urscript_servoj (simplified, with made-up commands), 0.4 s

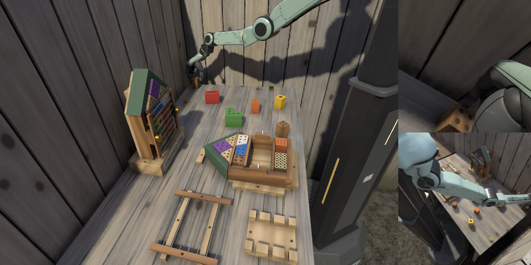R joints -23 46 35 17 -48 -28, 756 349 65, 0 -1 -100, 72 69 -1, 32, tips 20 21 148, 20 91 150, 8 52 89, -13 48 80. Torso joints 761. Base. Camera -517 806 637, 76 -26 -59, -39 -92 -10
servoj([-0.3960, 0.8090, 0.6145, 0.2889, -0.8369, -0.4942])
rq_move(185)
set_thumb([0.020, 0.021, 0.148])
set_index([0.020, 0.091, 0.150])
set_middle([0.008, 0.052, 0.089])
set_ring([-0.013, 0.048, 0.080])
set_torso([0.761])
set_base([0.000, 0.000, 0.0000])

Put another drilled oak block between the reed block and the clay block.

servoj([-0.3959, 0.8085, 0.6141, 0.2894, -0.8354, -0.4953])
rq_move(201)
set_thumb([0.020, 0.026, 0.148])
set_index([0.020, 0.086, 0.150])
set_ring([-0.013, 0.048, 0.079])
set_base([0.000, 0.000, 0.0003])
